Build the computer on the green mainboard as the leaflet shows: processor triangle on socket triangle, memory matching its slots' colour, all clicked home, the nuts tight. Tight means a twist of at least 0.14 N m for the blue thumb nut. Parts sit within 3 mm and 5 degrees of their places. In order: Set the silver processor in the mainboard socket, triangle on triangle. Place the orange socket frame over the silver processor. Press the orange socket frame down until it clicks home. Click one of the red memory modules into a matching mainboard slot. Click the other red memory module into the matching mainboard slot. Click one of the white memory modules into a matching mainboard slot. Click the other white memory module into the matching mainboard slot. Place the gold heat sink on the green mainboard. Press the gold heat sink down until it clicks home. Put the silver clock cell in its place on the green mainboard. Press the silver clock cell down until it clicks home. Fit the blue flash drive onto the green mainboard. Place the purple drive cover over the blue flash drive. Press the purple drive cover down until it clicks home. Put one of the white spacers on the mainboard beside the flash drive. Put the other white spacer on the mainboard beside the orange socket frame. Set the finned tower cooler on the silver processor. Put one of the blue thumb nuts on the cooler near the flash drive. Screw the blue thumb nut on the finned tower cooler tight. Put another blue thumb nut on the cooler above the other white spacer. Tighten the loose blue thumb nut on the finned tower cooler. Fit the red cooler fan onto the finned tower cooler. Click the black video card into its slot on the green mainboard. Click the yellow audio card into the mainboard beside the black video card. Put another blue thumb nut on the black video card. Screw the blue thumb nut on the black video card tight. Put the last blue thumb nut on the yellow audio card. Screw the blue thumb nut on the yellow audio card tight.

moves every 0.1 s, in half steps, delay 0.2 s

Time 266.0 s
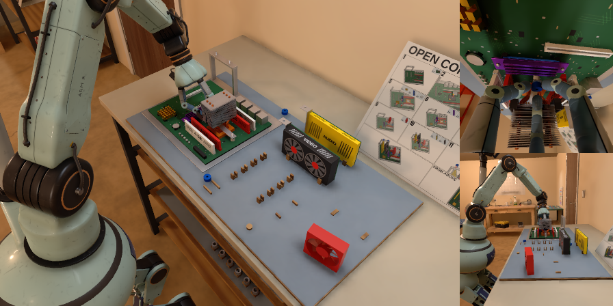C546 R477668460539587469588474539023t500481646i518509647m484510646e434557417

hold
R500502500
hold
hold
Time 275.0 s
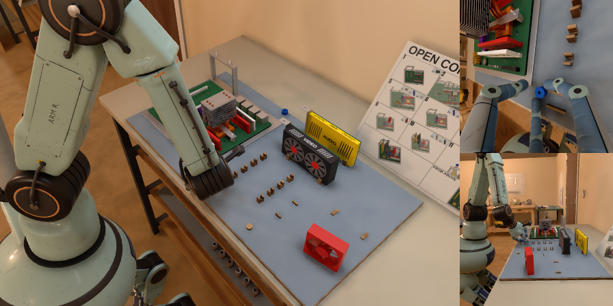C546 R478675405490574566511567427030t500476646i520511646m479511646e451549375

Rm500502501
R498498501i502503501
R498496501
Ri501501501m499502501
Rm499500500
hold
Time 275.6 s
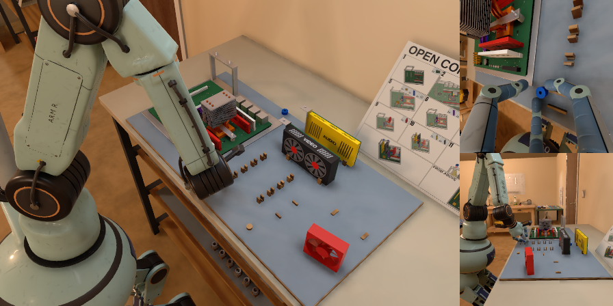C546 R478675405490574566511567427032t500476646i521513647m480513647e450549375

hold
Rt500504502i497498501m503498501
Ri497497501
Rt500505501
Rt500508499i497498501m504498501
Ri496498500m504498500
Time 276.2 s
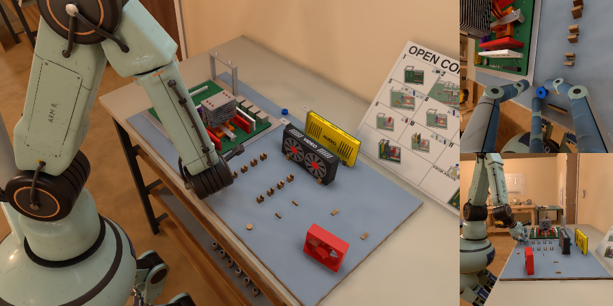C546 R478675405490574566511567427026t500480648i519510648m482511648e450549375

Rt500504499
Ri496498500m504498500
Ri496499500m503498500
hold
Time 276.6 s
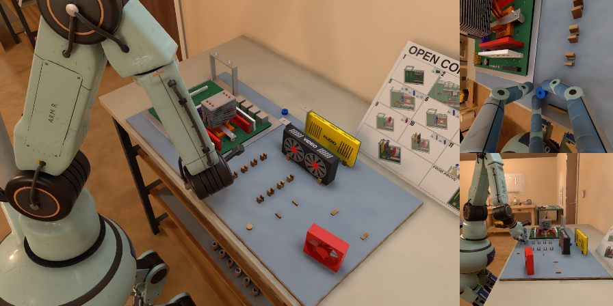C546 R478675405489574566511567427018t500486647i516509648m484509648e451549375

hold
hold
R504478503498498501500m504500500
R506458508497496499500
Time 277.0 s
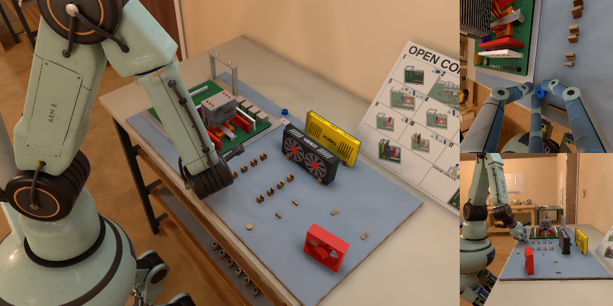C546 R478675405489574566511567427017t500486647i516508649m484508649e450549375

R513456525499488498500
R524462544497480499500
R539466563497470499500
R546474573500466500500
